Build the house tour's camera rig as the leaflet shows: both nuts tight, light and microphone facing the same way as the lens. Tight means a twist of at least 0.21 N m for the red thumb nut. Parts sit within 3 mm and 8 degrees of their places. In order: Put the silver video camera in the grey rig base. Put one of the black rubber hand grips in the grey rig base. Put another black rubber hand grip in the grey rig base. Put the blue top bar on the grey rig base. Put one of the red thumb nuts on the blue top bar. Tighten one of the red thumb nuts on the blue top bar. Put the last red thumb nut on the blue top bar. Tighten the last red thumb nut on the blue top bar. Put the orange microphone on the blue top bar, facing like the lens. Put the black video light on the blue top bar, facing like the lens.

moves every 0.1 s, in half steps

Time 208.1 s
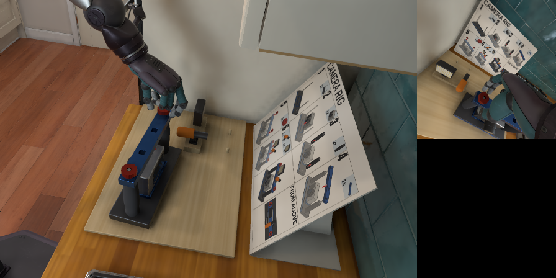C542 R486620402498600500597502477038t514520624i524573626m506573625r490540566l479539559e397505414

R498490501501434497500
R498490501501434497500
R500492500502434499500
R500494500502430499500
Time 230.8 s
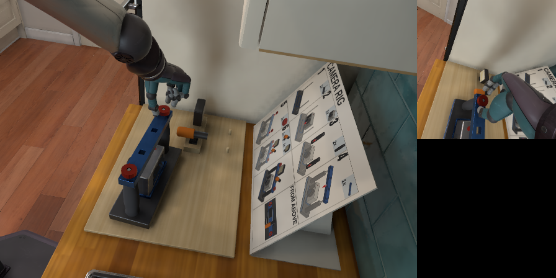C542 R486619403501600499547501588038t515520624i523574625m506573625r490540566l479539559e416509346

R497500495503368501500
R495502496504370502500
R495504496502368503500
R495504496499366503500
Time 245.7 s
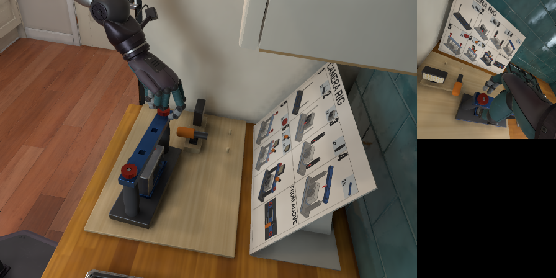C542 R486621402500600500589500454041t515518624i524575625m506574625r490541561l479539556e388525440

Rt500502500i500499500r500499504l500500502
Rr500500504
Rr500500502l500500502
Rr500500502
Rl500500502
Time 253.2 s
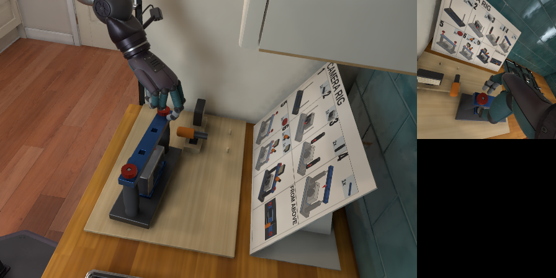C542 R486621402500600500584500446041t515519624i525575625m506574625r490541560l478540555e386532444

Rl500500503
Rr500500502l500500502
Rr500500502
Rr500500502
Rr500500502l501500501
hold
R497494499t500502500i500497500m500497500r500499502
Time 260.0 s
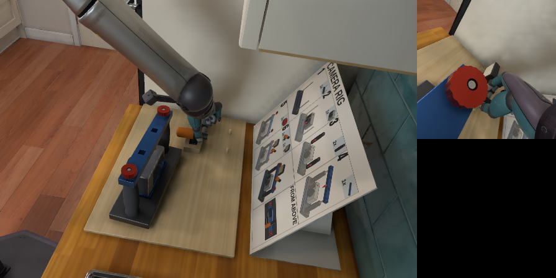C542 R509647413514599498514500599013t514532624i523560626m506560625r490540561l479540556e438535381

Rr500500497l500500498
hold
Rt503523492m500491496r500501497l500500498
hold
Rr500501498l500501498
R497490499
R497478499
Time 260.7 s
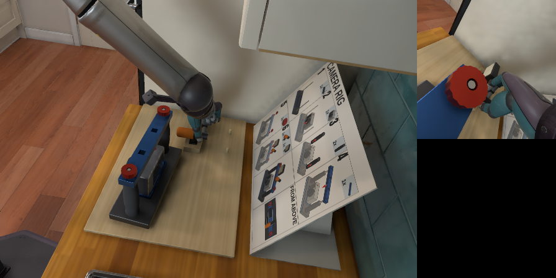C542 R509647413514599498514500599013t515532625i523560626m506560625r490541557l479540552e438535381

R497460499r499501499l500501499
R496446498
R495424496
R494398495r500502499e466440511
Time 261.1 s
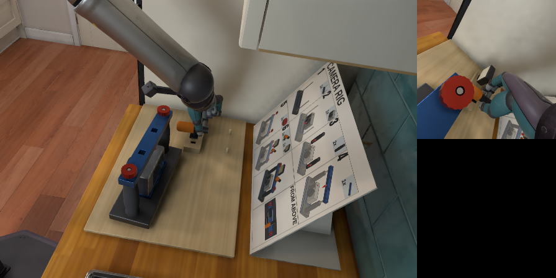C542 R509642413514599499514500599013t515532625i523560626m506560625r490542556l478541551e436530381

R490376490
R488364486
R484368477
R476380465
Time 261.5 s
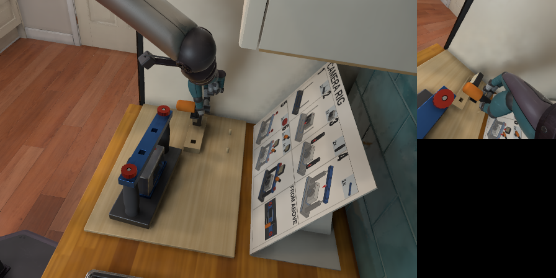C542 R508622411514599499514500599013t515532625i523560626m506560625r490543556l478541551e429519381

R466402448498502501500
R455422431500504500500e449440479
R444446415500506500500
R433468400500508500500
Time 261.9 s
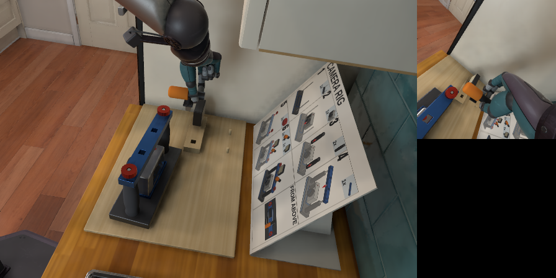C542 R503608402514599498515500599013t515532625i523560626m506560625r490543556l478541551e421509378

R427482388500508500500
R421492379500510500500
R419496376500508500500
R416498376500508500500e460468457
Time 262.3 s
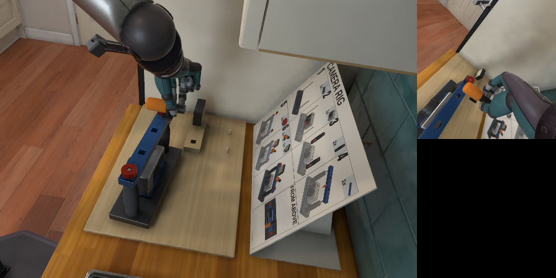C542 R493606387515599498519500598013t515532625i523560626m506560625r490543556l478541551e413502371

R428506392500508500500
R446516418
R465522449
R481520472
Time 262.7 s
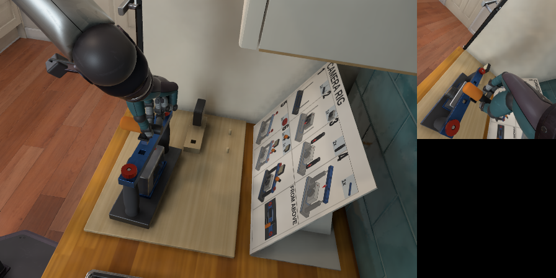C542 R483608371515599497523499597013t515532625i523560626m506560625r490543556l478541551e410499365

hold
hold
hold
hold
R496506498502500503500
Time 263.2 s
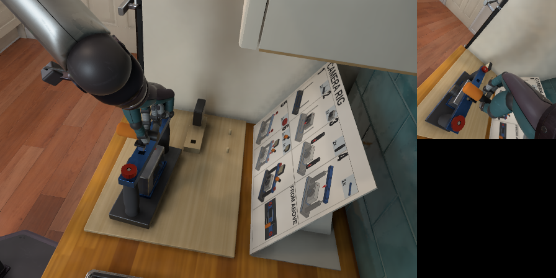C542 R482610369514599497523499597013t515532625i523560626m506560625r490543556l478541551e410499365

R497512499505500507500
R496514501
R497510499503500505500
hold
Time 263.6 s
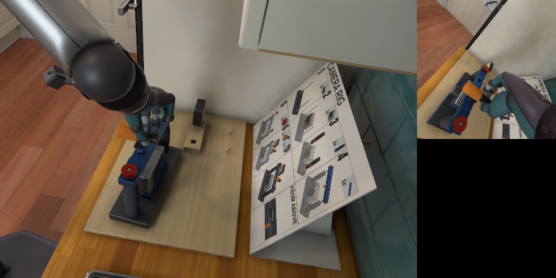C542 R482612369512599499523499597013t515532625i523560626m506560625r490543556l478541551e412501364

hold
hold
R497500502498502501500
R497504502497502502500
R497506502
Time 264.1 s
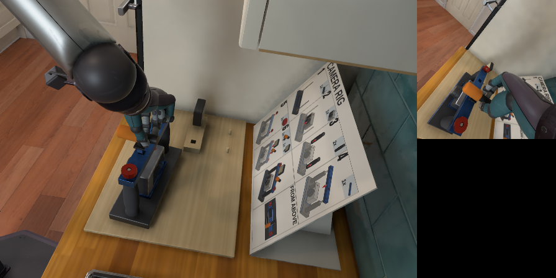C542 R481612370511599499524499597013t515532625i523560626m506560625r490543556l478541551e412501364

R498508501
hold
hold
hold
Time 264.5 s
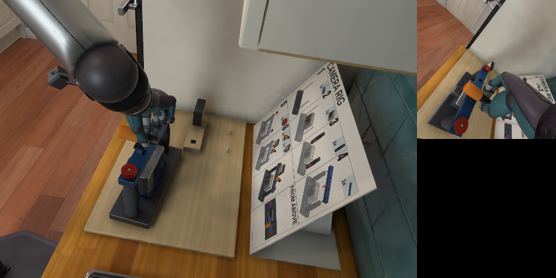C542 R482613370510599498524500597013t514532624i523559626m506560625r490543556l478541551e413501365

R496504498
R496508498
hold
hold
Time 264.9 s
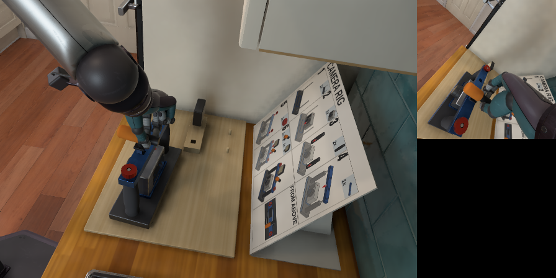C542 R482614370510599498524500597013t513532624i523559626m506561625r490543556l478541551e413502365

hold
hold
R494500499
R494496499
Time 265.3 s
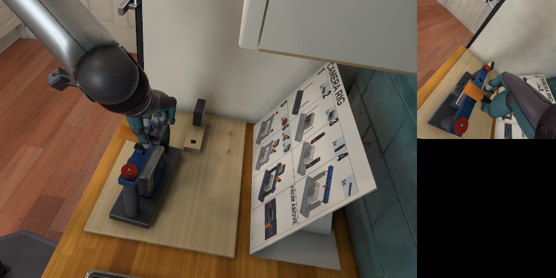C542 R482614370510599498524500597013t513532624i523559626m506561625r490543556l478541551e413502364

hold
R494496499
hold
Rt505523492
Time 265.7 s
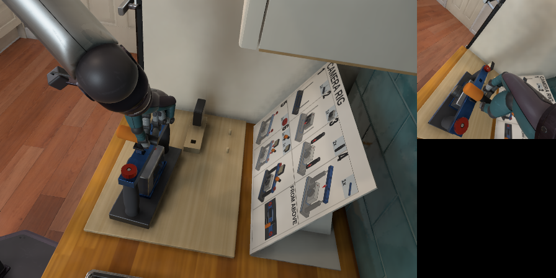C542 R482613370510599498524500597013t514532624i523559626m506561625r490543556l478541551e413501365

hold
hold
R497496499
R497494499499500498500
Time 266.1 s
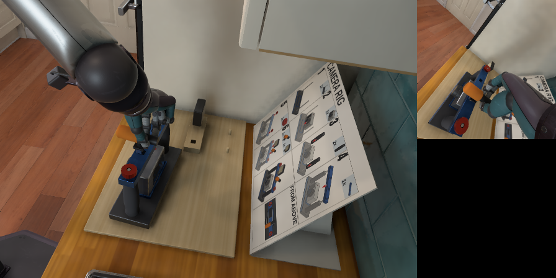C542 R481613370510599498524500597013t514532624i523559626m506560625r490543556l478541551e413501365

R497494499494504495500
R496492498490508490500
R496494498490508490500
hold
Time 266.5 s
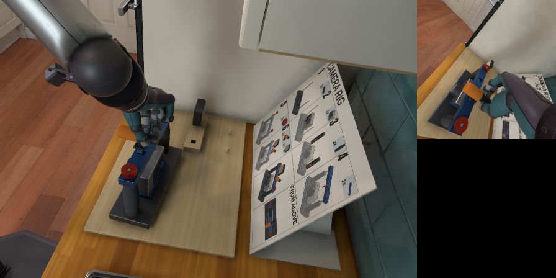C542 R482613370513599494526502596013t514532625i523559626m506560625r490543556l478541551e410499366

R497498499
hold
hold
hold
R499498498498498501500
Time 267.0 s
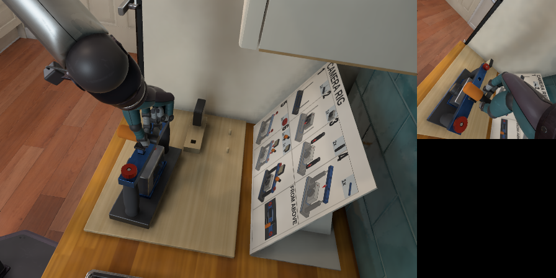C542 R482613370515599492528503596013t514532625i523559626m506560625r490543556l478541551e410499366

R501498497
R501500497498496504500
hold
R498504497
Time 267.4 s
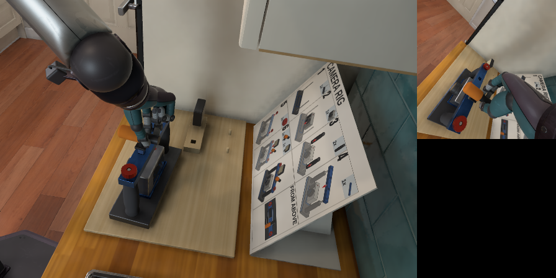C542 R482613370514599491526505596013t514532625i523559626m506560625r490543556l478541551e410499366

R496506498500500500500
hold
hold
hold
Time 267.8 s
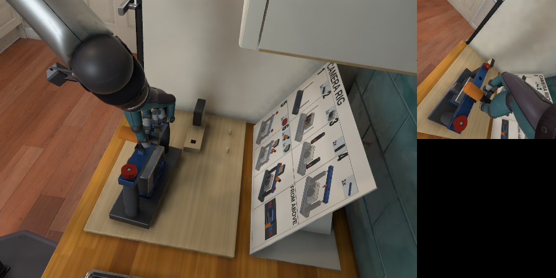C542 R482613369513599491526505596013t514532624i523559626m506560625r490543556l478541551e411500366

hold
R496498498
hold
R494498499
R494500499
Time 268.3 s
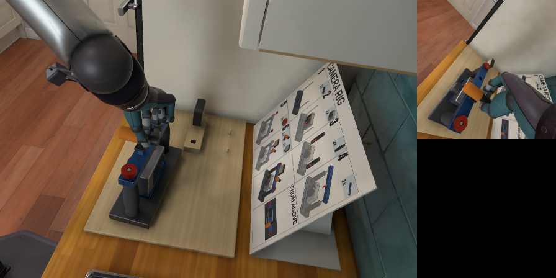C542 R482613369513599491526505596013t514532624i523559626m506560625r490543556l478541551e411500366

hold
R496502501
hold
hold
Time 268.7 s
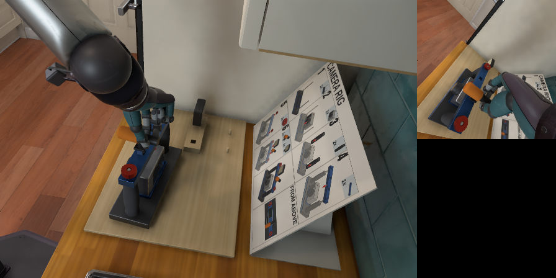C542 R482613369514599491526505596013t514532624i523559626m506560625r490543556l478541551e410500366

R497500499
R497498499
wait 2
R498500501
hold
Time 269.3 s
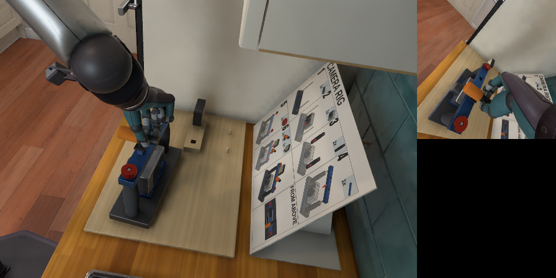C542 R482613370513599491526505596013t514532624i523559626m506560625r490543556l478541551e410500366

hold
R497502499
hold
hold
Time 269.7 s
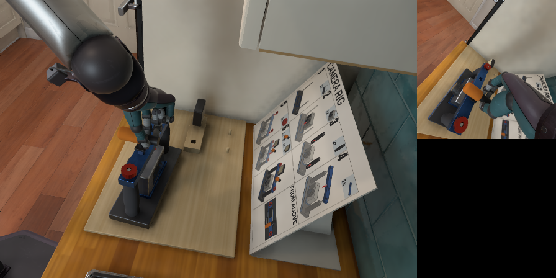C542 R482614370513599491526505596013t514532625i523559626m506560625r490543556l478541551e411500366

hold
hold
R497506499
R497512499
R497518499
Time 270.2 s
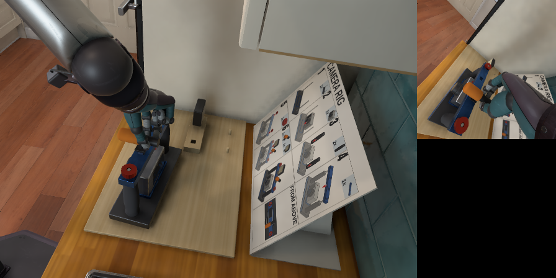C542 R482615370513599491526505596013t514532625i523559626m506560625r490543556l478541551e411500366

R497518499
R496512498
R496508498e508506504
hold
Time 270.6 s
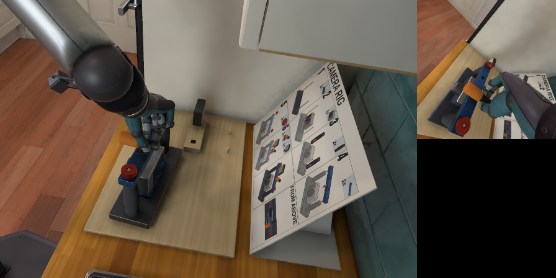C542 R482617370514599491526505596013t514532625i523559626m506560625r490543556l478541551e412501366

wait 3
Rt504518494i499491497m500493497
Rt501506498i500497499m500498499
Rt500499500i500501500m500501500
Rt500497500i499503500m500503500
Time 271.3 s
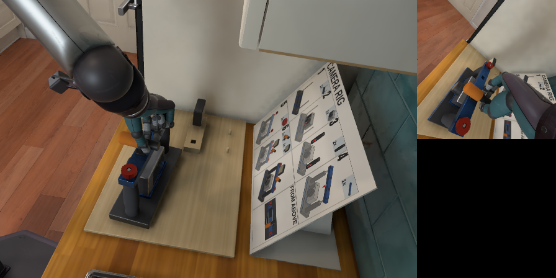C542 R482617370514599491526505596016t514530625i524560626m506562625r490543556l478541551e413501366

Rt500495500i500505500m500505500
Rt501493500i500510499m500509500r500498504l500500503
Rt501496500i500507500m500505501l500499503
Ri500504500r500498507l501498506
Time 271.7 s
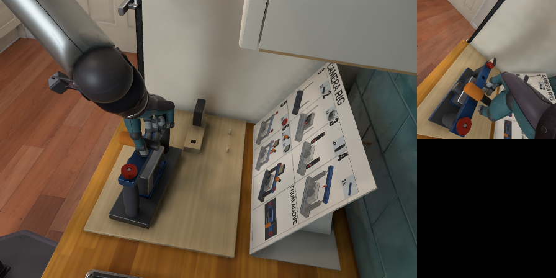C542 R482617370513599491526505596030t515524625i523569626m506569625r490541559l478541554e413501366

Rr500500504
Rr500500504l500500503
Rt500501500r500500502l500500502
Rr500500502
hold
Rr500499501l501500501
Rr500499501
R497494499t500495500i500505500m500505500
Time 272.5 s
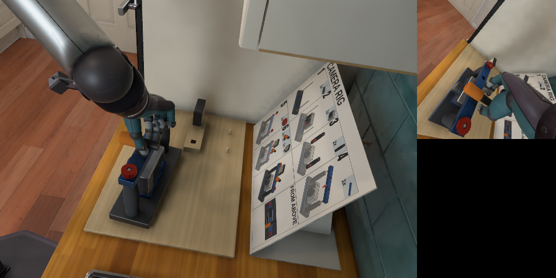C542 R482617370513599491526505596029t515525624i524569626m506569626r490540565l479539559e413501366

R494470502t500492500i500507500m500508500
R492446506t500493500
R493432515503508501500
R500434524507516503500
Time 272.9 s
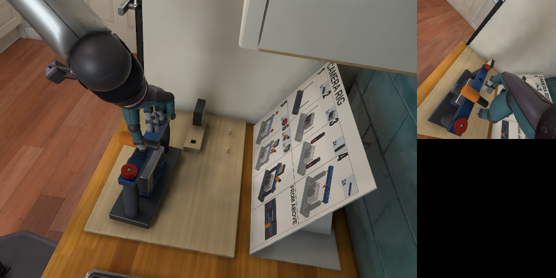C542 R481612371513599491527505596043t515518625i524576626m506576626r490540566l479539559e409499367

R510448539511528505500
R521462551515538507500
R528470558516544509500
R529474563518546509500
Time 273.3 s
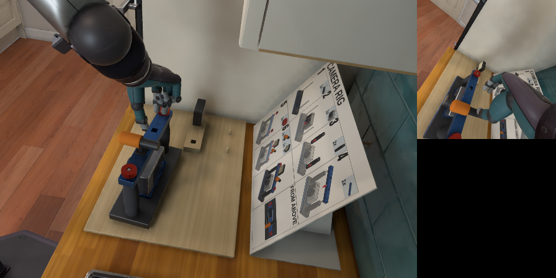C542 R484605378509600496543500590044t515517625i524576626m506576626r490540566l479539559e405496370

R529476563518548509500e492496530
R529476563517548507500
R529476563517548507500
R529476563517548507500
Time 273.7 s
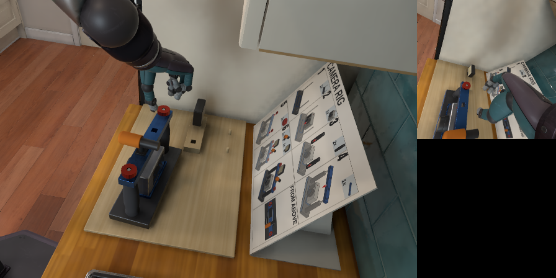C542 R488601388504600503564495577044t515517625i524576626m506576626r490540566l479539559e404495374

R529476563518548509500
R529476563518548509500
R529476563518548509500
R529476563517548507500
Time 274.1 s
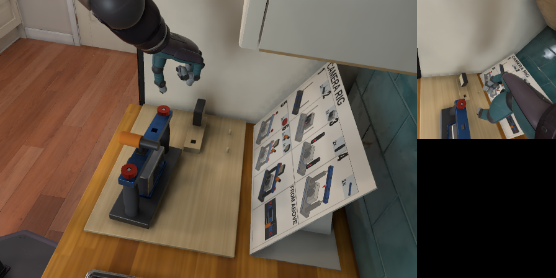C542 R493598398501599512581493558044t515517625i524576626m506576626r490540566l479539559e403495379

R527478564517548507500
R527478564517548507500
R527476564517548507500
R529478563517548507500
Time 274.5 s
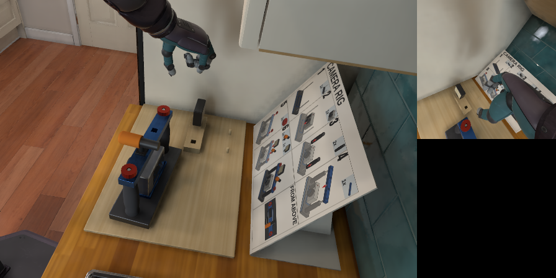C542 R498595408500598521594493535044t515517625i524576626m506576626r490540566l479539559e401495385

R528480561517548507500
R527486559518548509500e493516571
R524498556518546509500e495520574
R521512551517546507500
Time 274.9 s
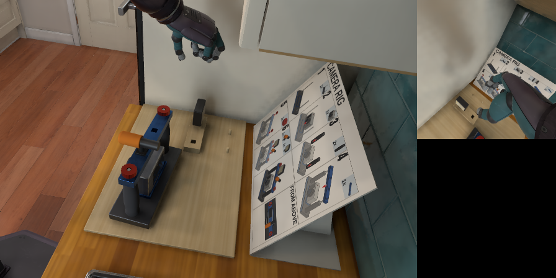C542 R502593416501596528599495513044t515517625i524576626m506576626r490540566l479539559e400497394

R516536545513538505500
R515556539511530505500
R512582531507520503500
R509598523506512501500
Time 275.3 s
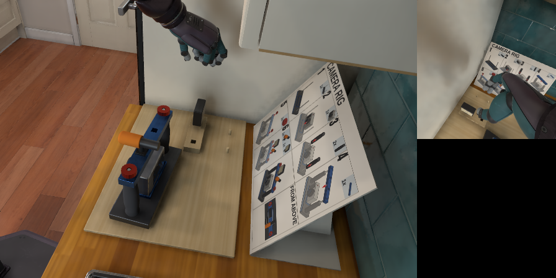C542 R505598424504594535600498493044t515517625i524576626m506576626r490540566l479539559e403502402

R506602515503508501500
R501594509503506501500e563536468
R499588506e567534446
R498586504501504502500e579538404
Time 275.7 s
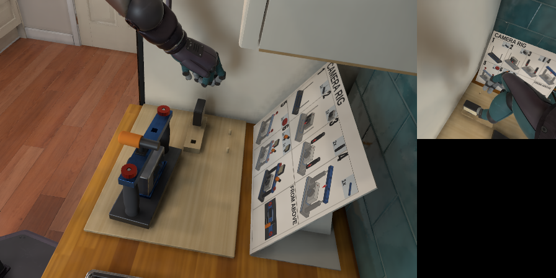C542 R507615427505593536599499488044t515517625i524576626m506577626r490540566l479539559e413507398

R497584502501504502500e588548374
R499578503503506501500
R501572504
R502552506
